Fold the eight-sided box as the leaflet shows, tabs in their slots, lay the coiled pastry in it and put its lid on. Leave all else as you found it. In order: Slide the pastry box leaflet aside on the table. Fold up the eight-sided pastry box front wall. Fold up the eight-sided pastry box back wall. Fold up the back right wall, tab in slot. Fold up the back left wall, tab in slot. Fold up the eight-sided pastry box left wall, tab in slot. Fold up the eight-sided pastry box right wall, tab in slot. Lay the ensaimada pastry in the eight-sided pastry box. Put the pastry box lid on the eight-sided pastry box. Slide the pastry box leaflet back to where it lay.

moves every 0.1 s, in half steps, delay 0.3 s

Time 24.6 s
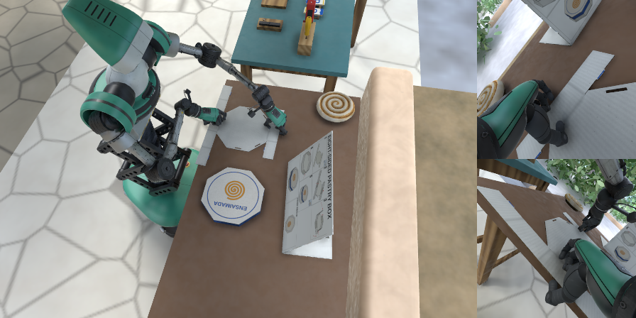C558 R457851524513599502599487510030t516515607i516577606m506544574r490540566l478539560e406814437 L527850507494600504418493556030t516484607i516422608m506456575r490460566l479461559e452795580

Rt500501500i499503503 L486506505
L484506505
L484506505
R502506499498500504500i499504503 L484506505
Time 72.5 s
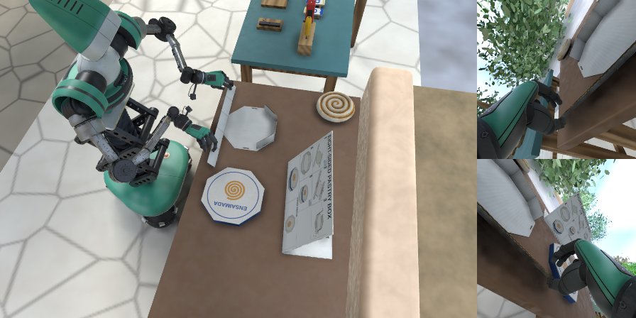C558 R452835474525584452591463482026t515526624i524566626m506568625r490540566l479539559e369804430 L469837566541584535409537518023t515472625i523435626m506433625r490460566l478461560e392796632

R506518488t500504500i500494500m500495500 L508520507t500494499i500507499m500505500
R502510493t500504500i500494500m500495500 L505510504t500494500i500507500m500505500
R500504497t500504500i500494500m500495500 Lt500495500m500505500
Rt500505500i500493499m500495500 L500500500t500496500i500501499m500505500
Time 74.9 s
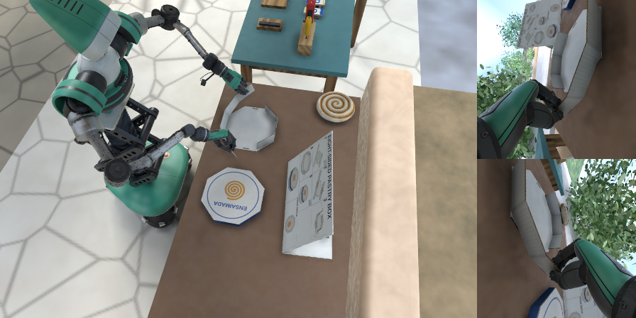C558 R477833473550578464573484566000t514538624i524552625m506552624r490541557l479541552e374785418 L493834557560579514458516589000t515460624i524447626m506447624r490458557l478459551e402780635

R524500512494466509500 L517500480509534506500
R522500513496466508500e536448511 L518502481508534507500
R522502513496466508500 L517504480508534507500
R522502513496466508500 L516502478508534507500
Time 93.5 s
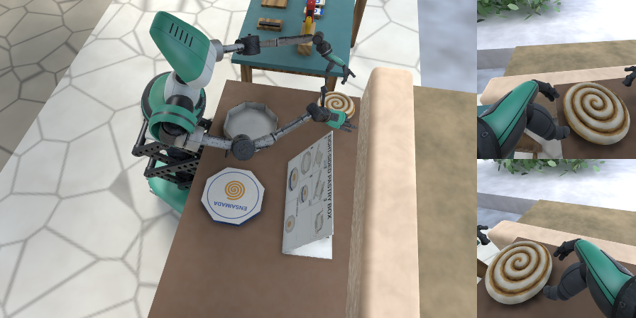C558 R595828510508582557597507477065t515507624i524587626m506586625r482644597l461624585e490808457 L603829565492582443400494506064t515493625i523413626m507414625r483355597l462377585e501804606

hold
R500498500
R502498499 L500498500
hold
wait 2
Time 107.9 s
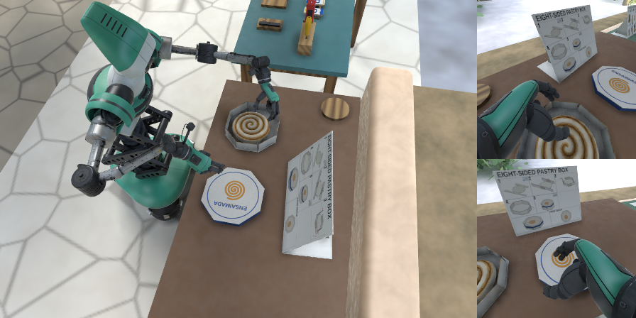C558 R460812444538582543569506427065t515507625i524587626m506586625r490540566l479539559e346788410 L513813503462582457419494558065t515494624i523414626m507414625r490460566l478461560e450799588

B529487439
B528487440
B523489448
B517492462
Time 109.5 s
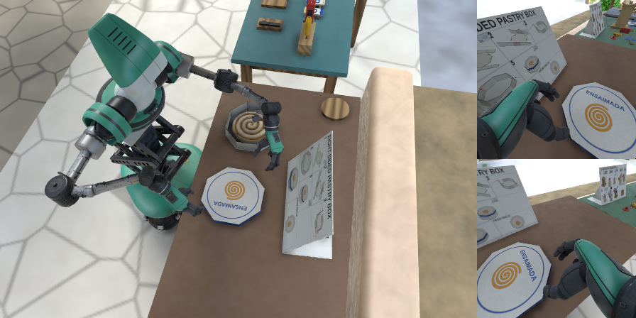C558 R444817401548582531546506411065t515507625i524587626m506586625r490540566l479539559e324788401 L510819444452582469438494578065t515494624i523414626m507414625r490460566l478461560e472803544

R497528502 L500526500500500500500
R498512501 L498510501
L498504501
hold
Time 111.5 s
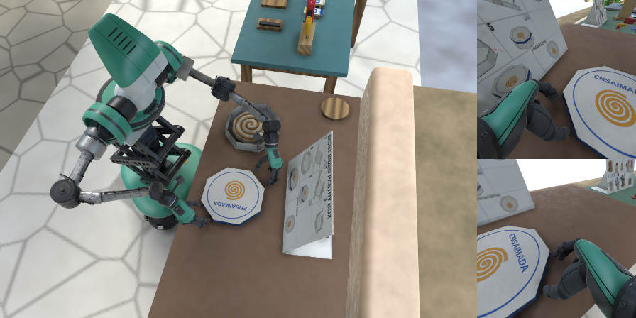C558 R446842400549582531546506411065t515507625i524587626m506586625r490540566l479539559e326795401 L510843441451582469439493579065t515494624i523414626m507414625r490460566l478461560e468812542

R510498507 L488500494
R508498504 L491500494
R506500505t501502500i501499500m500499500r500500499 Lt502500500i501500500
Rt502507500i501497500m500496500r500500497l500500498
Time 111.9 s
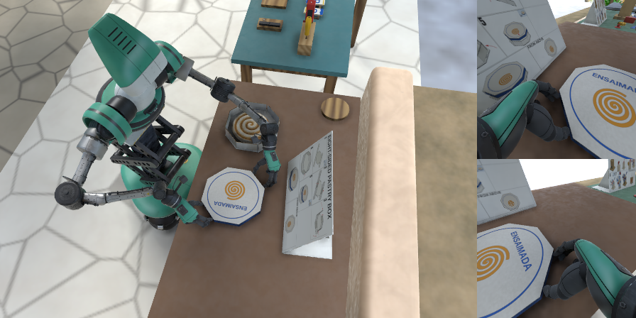C558 R449844401549582530546506411065t514507625i523587625m506586625r490540566l479539559e329798401 L508845440452582469439494579065t514493624i523413626m507414625r490460566l478461560e467813542

Rt502510500i501495500m500495500 Lt503499500i502500500
Rr500500497l501500497
Rt502503500i501497500m500501500r500500497 Lt504499501i503500500
R504498505t502498500i501498500r500500497l501500498 L493498498
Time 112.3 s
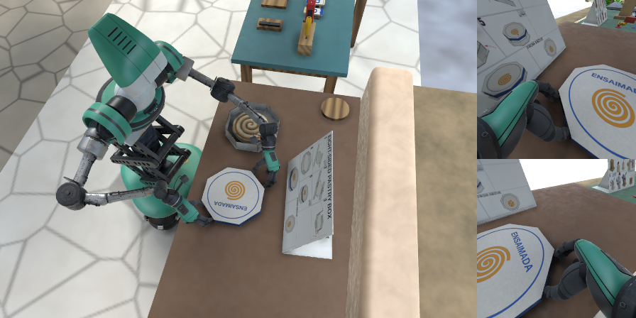C558 R449844401549582530545506411061t513509625i523587625m506584625r490540565l479539558e329799401 L508844439452582469438494579065t513493624i522413626m507413625r490460566l478461560e467813542

R504494505t502496500i501499500m500503500l500500498 L492494496
R502484506r499501499l500501499 L494486495t504499500
R503474508t502496500 L494474495t503501500m500501500
R503462508i502500500m500501500r500501501l500500501 L493460498t502496500i500503500m500503500r500499499l501499499
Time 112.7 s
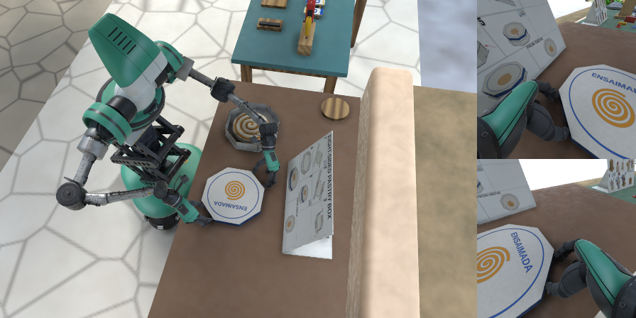C558 R449843401549582530545506411056t513514624i522585625m506584625r491540561l479539556e329799401 L508844440452582469438493579065t514493625i523413625m507413625r490460566l478461560e467813542

R505450506r500500502l500499502 L493448498t502490500i500506500m500505499r500500497l501500497e510478503
R504446505t502497500r500500502 L495444496l501500497e510474503
R504446505r500500502l500500502 L495446496t502493500i501504500m500502500r500500497l501500497e506476498
R502460503 L492460496t502500500i501501500m500499500r500500497l501500497
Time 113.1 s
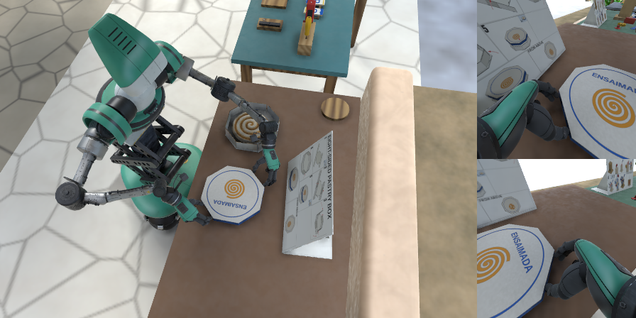C558 R449837401549582530545506411059t513511624i522585625m506585625r490541561l479540555e329797400 L508838440452582469438494579063t513493625i523413625m507415625r490460565l479461560e469810542

R502472503i501501500r500500501 L492472496t501503500i501500500m500498500r500500497
R504486505m500501500 L492486496t501504500i501499500m500498500r500499498l500499498
R504494505t503498500r500500501 Lt501505500m500498500l499499500
Lr500499501
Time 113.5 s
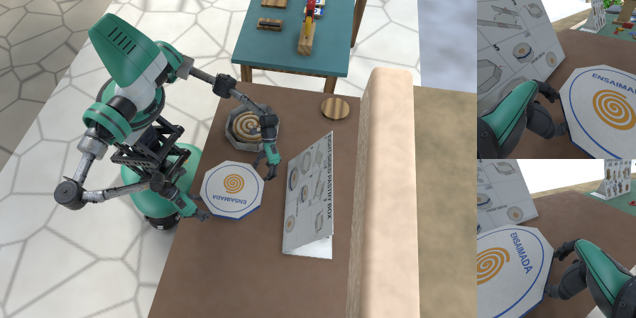C558 R449828401549582530545506411060t512510624i522585625m506585625r490541564l478540558e329795400 L508829440452582469438494578053t514485625i522416625m507417625r490460561l479461556e470806542

Lt502504500i502499500r500500502l500500502
R502498506 L494496499m500499500r500500502
R507498512502496499500 L494496509498498501500t502503500i502499500r500500502l501501502
R513498520502492499500 L496496525498496501500i502499500
R522496536500488500500 L498496551498492501500r500500502
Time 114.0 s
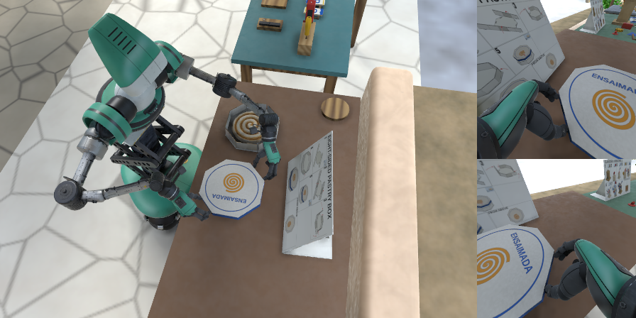C558 R449827402549582530545506411060t512510624i522585625m506586625r490540565l478540558e329795400 L508828440452582469438493578058t513488624i522416625m507415625r490459562l478460556e470806542

R530496550500484500500 L498496574500486500500t502502500l500500501
R536494561500480500500 L498496587500484500500
R537494562502480499500e546528498 L497494590498484501500
R537496562502480499500e549526498 L497494590498484501500
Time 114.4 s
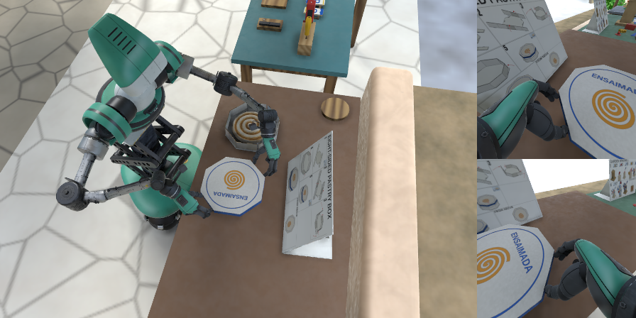C558 R452827406546582533551506414061t512510624i522585625m506586625r490540565l478540558e334799399 L508828448454582466434494575060t513490624i522415625m507415625r491459564l479461557e472811555

R540496563500480497500e551528502 L497494590500482503500e492504596
R541494564500478497500 L496496591500482503500
R541492567500478500500 L496494591498484501500
R540494570500480500500 L494496592501484502500
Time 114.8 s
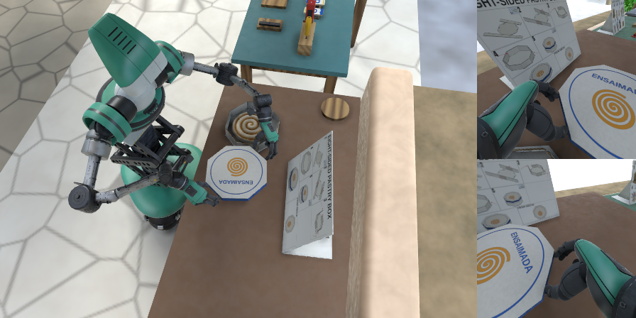C558 R459826419541582539562506422062t512509624i522585625m506586625r490540565l478540558e344805399 L509827467460582459424494565060t512490624i522415625m507415625r490459564l479461558e471814576

R542496569502480499500 L496494591501482502500
R543496570502478499500 L496494591498482501500
R544496572502478499500 L496494591498482501500
R544494575502478499500 L494494592501482502500
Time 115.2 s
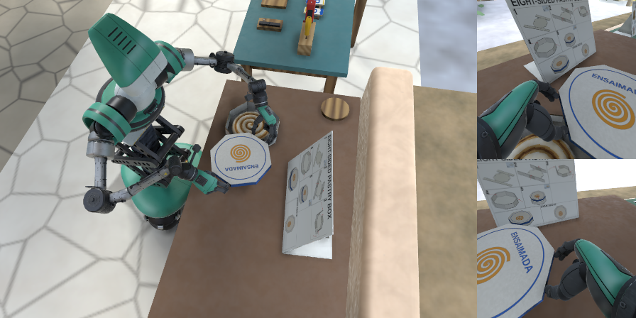C558 R467825432535582545573506432062t512509624i522585625m506586625r490540565l478540558e356811401 L509826487466582454415494553061t512490624i522414625m507415625r490459564l479461558e465813596

R544494575500478500500e564506519 L493496590501482502500
R544494575499478498500e566502521 L493496590498482501500
R545494576500478497500e566504528 L493494590498482501500
R547496580502478499500e567504532 L493494590500482503500
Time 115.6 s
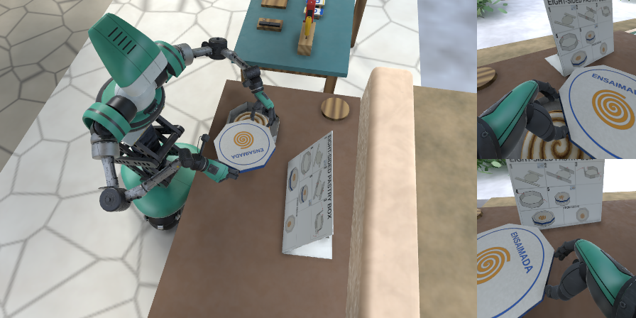C558 R476824447528582550582507444062t512509624i522586625m506586625r490540565l478540558e370814405 L510825507473582450408494539061t512490624i522415625m507415625r490459564l479461558e456804615

R546494581502478499500 L492492589500482500500e430356543
R545496579502478499500 L491494584500482500500
R542494576502480499500 L495492579498482501500
R534494562500484497500 L496494561498486501500
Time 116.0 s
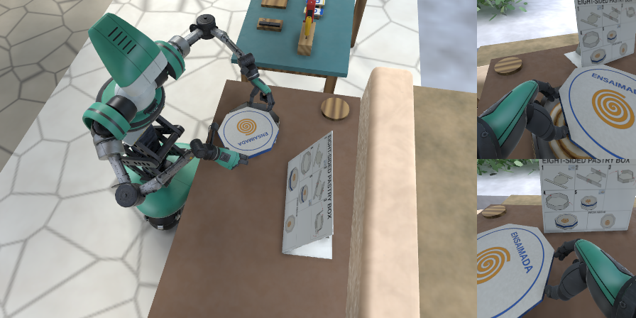C558 R486823462520582554590506457062t513509624i522586625m506586625r490540565l478540558e384814411 L509824527481582446403494525061t513490624i522414625m507415625r490459564l479461558e441777629

R521496542499490498500 L496496538500492500500
R510498523 L496498515500496500500
R503498510502498499500
R499500506
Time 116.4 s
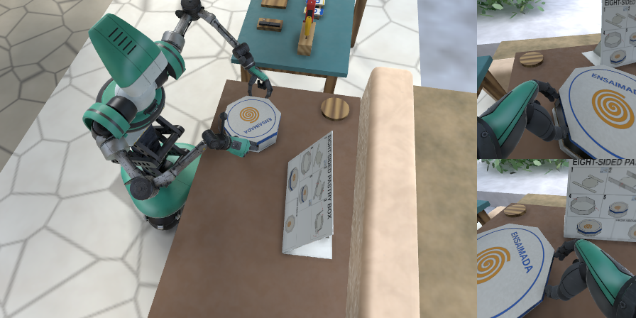C558 R493823475513582556595506469062t513509624i522586625m506586625r490540565l478540558e394814418 L509823543488582444401494513061t513491624i522414625m507415625r490459564l479461558e430763631

hold
hold
R492506509499498496500 L490504500499502496500
R486514511499498488500 L483512500497502490500
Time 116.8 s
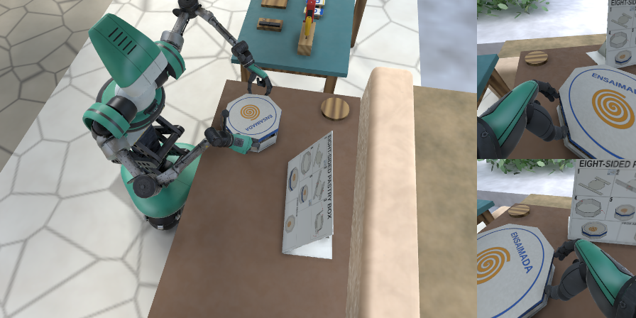C558 R494822476513582556595506470062t513509624i522586625m506586625r490540565l478540558e394814418 L509823544489582444401494511061t513491624i522414625m507415625r490459564l479461558e429762631

R483520510498500484500 L481518502496500485500
R486522511498500484500 L484522499496500485500
R498518507499498488500 L495518496494502489500
R508512504 L505512494
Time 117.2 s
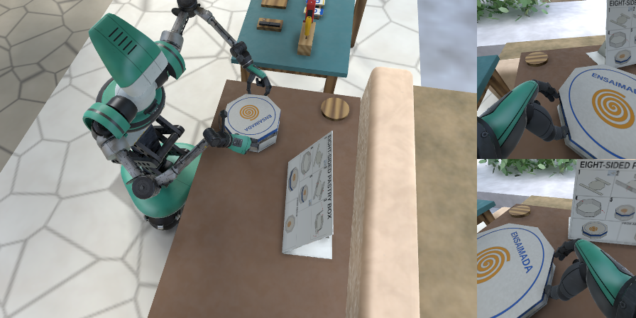C558 R493824477517582555595501470062t513509624i522585625m506586625r490540565l478540558e391817417 L507825545493582443401499512061t513491624i522414625m507415625r490459564l479461558e427758630

R515508504 L511508492499502498500
R515506504501498502500 L514506492501502502500
R512508503502500506500 L511506492500502507500
R508512504503500510500 L507512492501500512500
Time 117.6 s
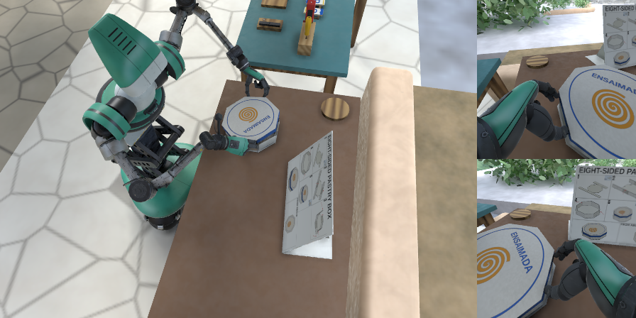C558 R493828477522581554595494470062t513509624i522585625m506586625r490540565l478540558e389819417 L507829545498581441401506512061t513491624i522414625m507415625r490459564l479461558e428759630

R506514505504498512500e512490506 L507514492501500512500e520512497
R506516505504498512500 L505516494501502512500
R504516505503500510500 L502514493501502512500
R502518506503500510500 L501518494503502510500
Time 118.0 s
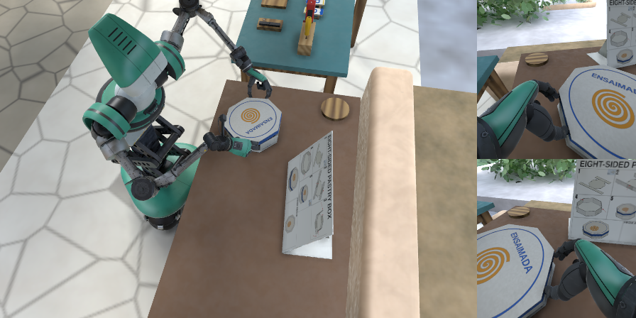C558 R495830477517582555595500470063t513508624i522585625m506586625r490540565l478540558e392818418 L509831545493582443401500511062t513491624i522414625m507415625r490459564l479461558e432761630

R502520506 L501520494
R502520506 L499522496500500503500
R500516507501498502500 L496518495500500503500
R499512506 L499512496
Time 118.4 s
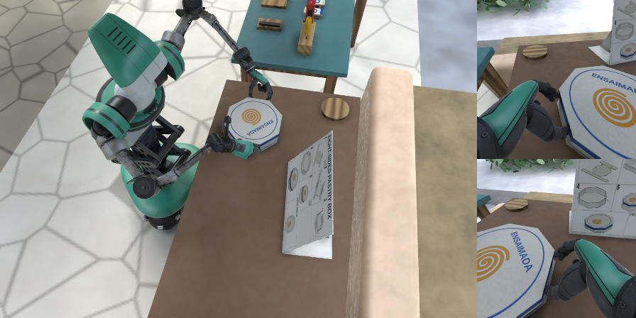C558 R496834476511582556595508470063t512508624i522585625m506586625r490540565l478540558e393817419 L510834545487582444401492512062t514492624i522414625m507415625r490459564l479461558e434764630

L500506497
hold
hold
R499500498 L501498504
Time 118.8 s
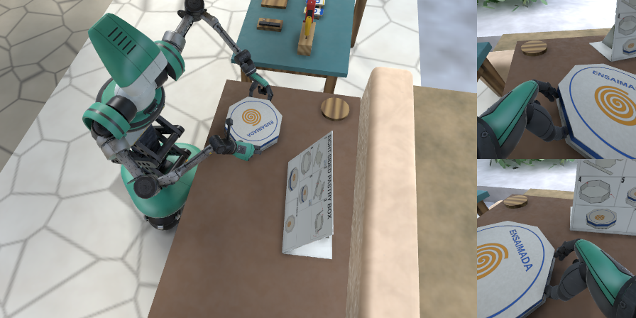C558 R496837477510582557595509470063t513508624i523586625m506586625r490540565l478540558e393818420 L510838544486582444401491512062t513491624i523414625m507415625r490459564l479461558e436766629

R497498490 L501496512
R495496484 L503494518t501501500i500499500m500499500r500500502l500500502
R495494484t500499500i500501500r500500502l500500501 L502494516
R497496490 L502498509l500500501
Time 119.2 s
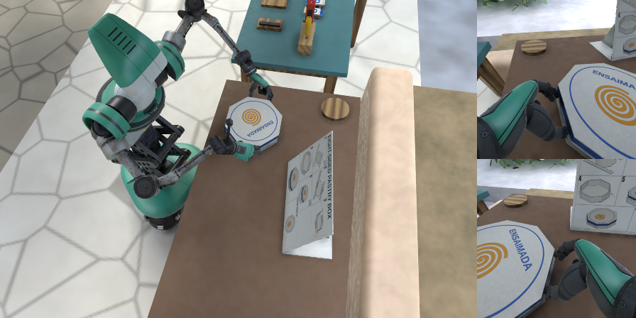C558 R496837476510582557595509470063t514508624i523586625m506586625r490540565l478540558e393818419 L510838545486581444401491512062t514492624i524414625m507415625r490459564l479461558e435765630

Rr500500501 Lt500501500
Rl501499501 L501500502
hold
hold
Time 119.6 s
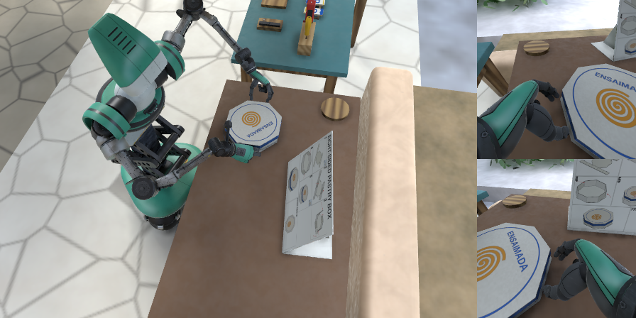C558 R495836474510582557595509470064t515507624i523586625m506586625r490540566l478540559e392818418 L511837548486582444401491512063t515492624i523414625m507414625r490459566l479461560e434765630

hold
hold
R500500500
R500500497
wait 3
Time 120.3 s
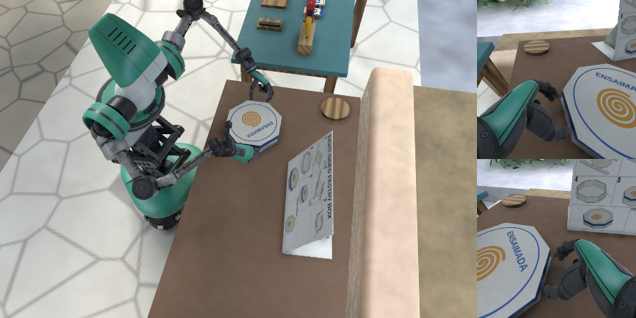C558 R495836474510582557595509471064t515507624i523587625m506586625r490540566l479539560e392818418 L511837548486582444401491512064t515493624i523414625m507414625r490459566l479461560e434765630

R498500504 L498500497
R499500508500500497500 L494500495500500497500
R498500511499500496500 L491500492499500496500
R500500513499500496500 L492500489499500496500
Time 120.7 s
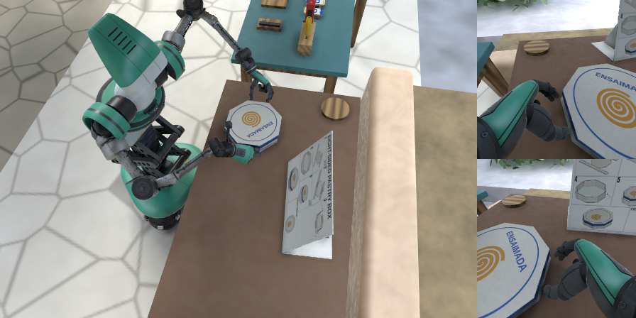C558 R495836473510582557595509470064t515507624i523587625m506586625r490540566l479539560e391818418 L511837548486581444401491512064t515493624i523414625m507414625r490459566l479461560e434765630

R500500513 L493500488
R501500512 L497500490
R500502507 L497502492
R502504506 L497504492t502500500
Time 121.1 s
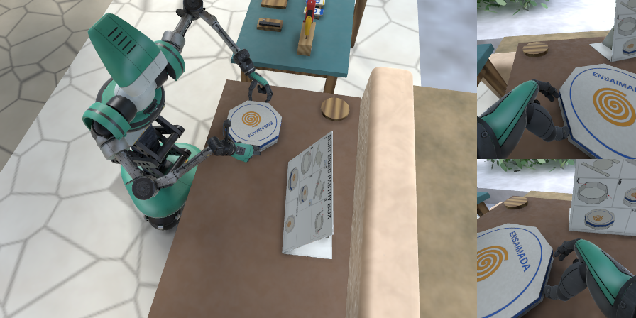C558 R495836476512582557595506470064t514507624i523587625m506586625r490540566l479539560e391819419 L509837546488582444401494512064t514493624i523413625m507414625r490459566l479461560e434763629

R501508504t502500501i501500501 L498506494i502500501
R501508504t503500501i502500501 L498508494
R499508506500498500500 L498508494t504500501i502501501
Rt504500500
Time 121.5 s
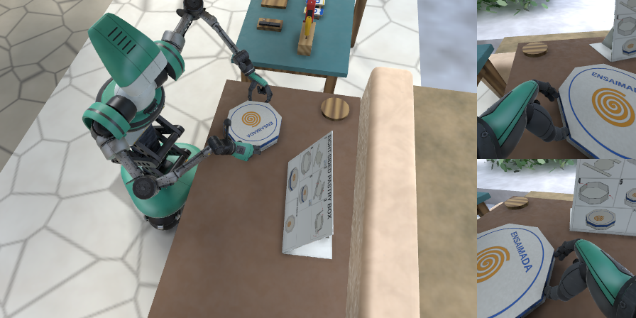C558 R495837476512582556595506470065t513507624i523587625m506586625r490540566l479539560e392819419 L509838545488582444401494511064t513493624i522413625m507414625r490459566l479461560e434764629

R499504506 Li502501500
Ri502499500 Lt504500501
L497504492t503500500i502499500
Lt502495500i501501500m500502500r500500499l500500499
Rt503501500 Lt502490499i500504500m500505500r500500497l501500497
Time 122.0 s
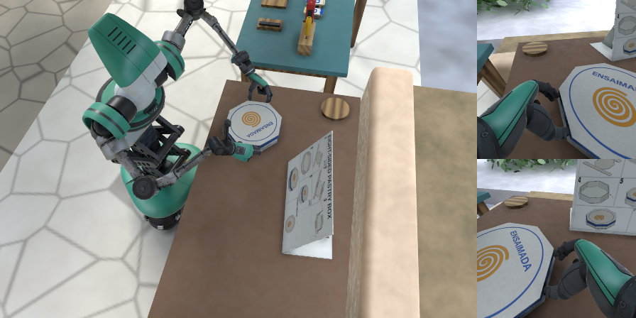C558 R495838476512582556595506470065t514507624i523587626m506586625r490540566l479539560e391819419 L509838545489582444401494511064t513493625i523413626m507414625r490459566l479461560e435764629

Lt503482498i500508500m499509499
R500502503t504501500 L498502497t504467494i500518499m499516497r499500497
R497502500i502498500 L498502501t506457486i499527496m499523494r499500497l500500498
R497500492 L499500508t504468488i500525495m500519495l500500498
R496494488i499500499 L500494513t498523505i502497500m501491503r500501503l500500502
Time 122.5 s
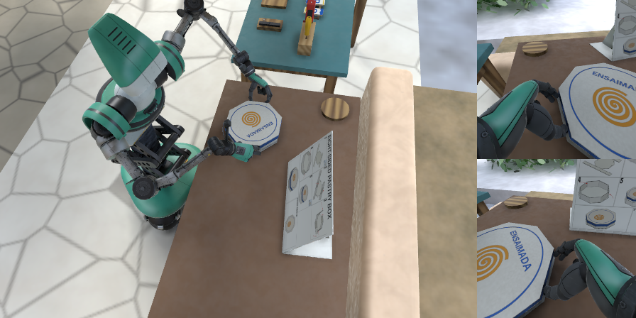C558 R495838476512582556595506470065t515507624i524587626m506586625r490540566l479539560e391819419 L509838545489582444401494511049t514481624i522414625m506421624r491459563l479461557e435764629

R492480483t501501500i498501500 L498480517i503486503r500501503l500501503
R492480489t498500500 L497480512t497533509i502486503
Rt497500500 Lm500495501r500500502l500500502
hold
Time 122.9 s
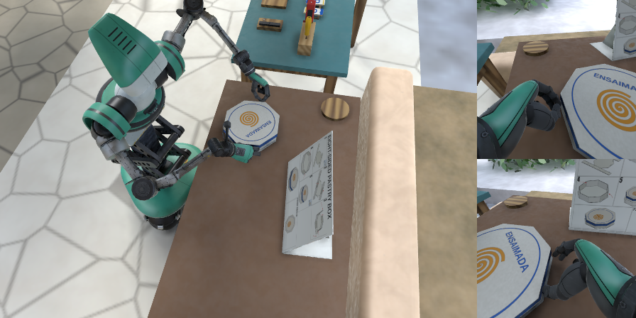C558 R495837474512582557596506471064t518507624i525585625m506586625r490540566l479539560e390819418 L510838547488582444401494511014t517461620i523432624m506432623r490460563l479461557e433762630

Lr500499501
hold
R493480498 L498480507
R482450493 L492448519
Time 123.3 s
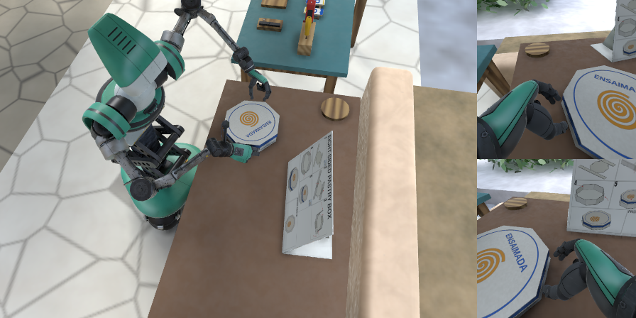C558 R494835473512582557596506471064t515507624i524587626m506586625r490540566l479539560e390819417 L509836548488582444401493512046t515484624i524423625m507422625r490460566l478461559e432762630

R474444492498500501500 L499434526498498504500
R470462497500500503500 L519440526492494509500
R469484506 L542446523485490514500
R465490514499500498500 L560440520479488516500
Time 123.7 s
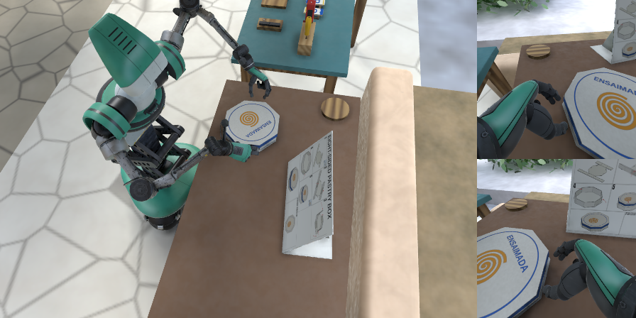C558 R492829472512582556595506471064t515507624i524587626m506586625r490540566l479539560e389816415 L509829551488582443401493511046t515484624i524423625m507422625r490460566l478461560e427760631

R460486520498500497500 L564428515478490517500
R455480524498500497500 L560416510478492517500
R452474526 L556410505480490517500
R452474526500500500500e489490488 L551406502486490515500
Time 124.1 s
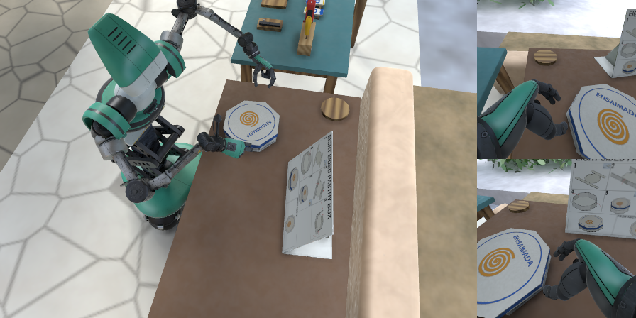C558 R484825474512582555595506470064t515507624i524587626m506586625r490540566l479539560e386816413 L518815555485573433401484505046t515484624i524423625m507422625r490460566l478461560e430767632

R452472529 L544404502492488513500
R453472530 L540402507496482511500
R453472530501498502500 L536404515498474511500e584590442
R456474528502498503500 L534408519503468510500e579552433
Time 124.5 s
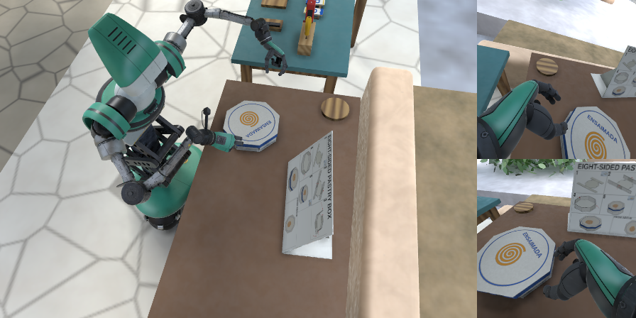C558 R474819479514583555595504470064t515507624i524587626m506586625r490540566l479539560e383815411 L530795556481562424404473502046t515484624i524423625m507422625r490460566l478461560e441778629

R464478522 L526420515505472506500
R475486514 L516442511504478502500
R486492508501498502500 L508466507503486500500
hold
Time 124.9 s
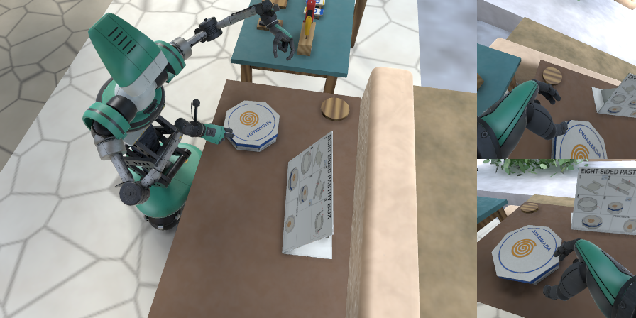C558 R464814486513582555595505470064t515507624i524587626m506586625r490540566l479539560e383814410 L538775559491560420408465484046t515484624i524423625m506422625r490460566l478461560e457790617

hold
L500500500
hold
B501500497
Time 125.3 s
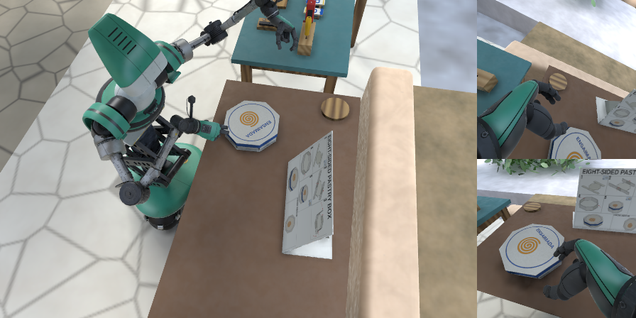C558 R462812487512582556596506471064t515507624i524587626m506586625r490540566l479539560e383813410 L540769560497561421410464476046t515484624i524423625m506422625r490460566l478461560e459789614

B505501487
B511503473
B518504460
B523504448
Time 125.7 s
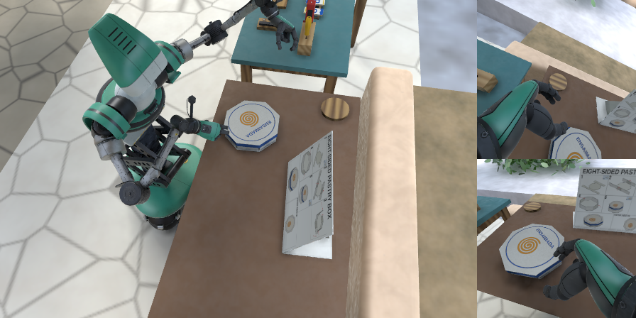C558 R462812486512582556595506470064t515507624i524587626m506586625r490540566l479539560e382813409 L540769559497561421409465476046t515484624i524423625m506422625r490460566l478461560e461789612

B526505439
B529506432
B531506427
B531505426
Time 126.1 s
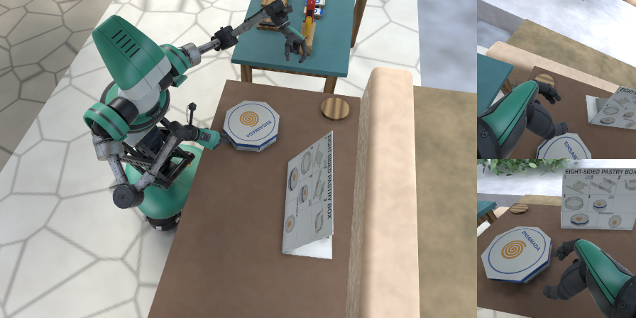C558 R463812470519582554591506458064t515507624i524587626m506586625r490540566l479539560e373813404 L551770532486561422407465489046t515484624i524423625m506422625r490460566l478461560e481789593

R499500498 B530505428
B528505433
B525505441
B521504451
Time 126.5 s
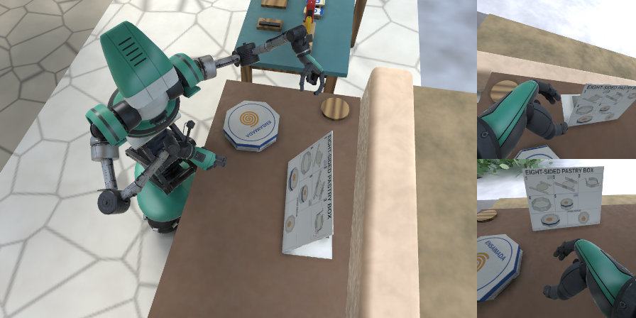C558 R461812444530582548579506440064t515507624i524587626m506586625r490540566l479539560e358813399 L560770485470561427407464509046t515484624i524423625m506422625r490460566l478461560e505789560

B516503463
B510502477
B504501490
hold
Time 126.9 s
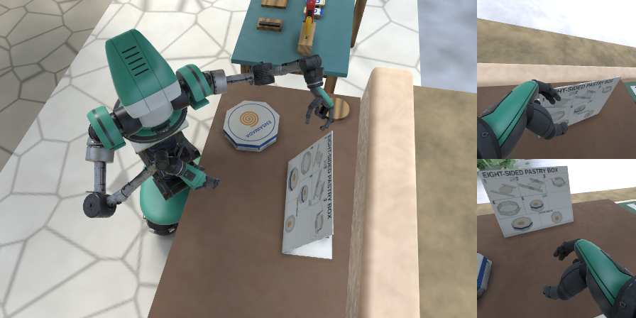C558 R455812424538582543568506427064t515507624i524587626m506586625r490540566l479539560e347813397 L559770449458561433410464524046t515484624i524423625m506422625r490460566l478461560e517789534

hold
hold
hold
hold
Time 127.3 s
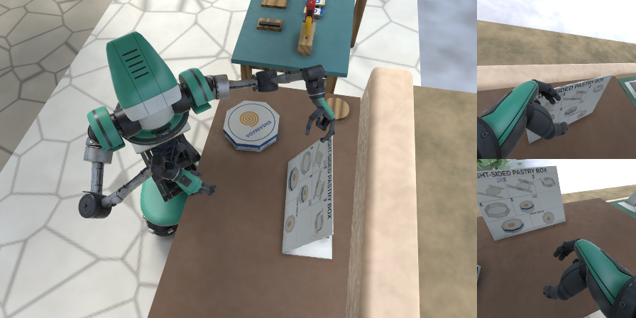C558 R453812421539582542566506425064t515507624i524587626m506586625r490540566l479539560e346813397 L558769443456561434410465527046t515484624i524423625m506422625r490460566l478461560e518789531

hold
R500500500 L500498500
R506502488499498496500 L504500492502502499500
R512508473497498492500 L512502479503506498500
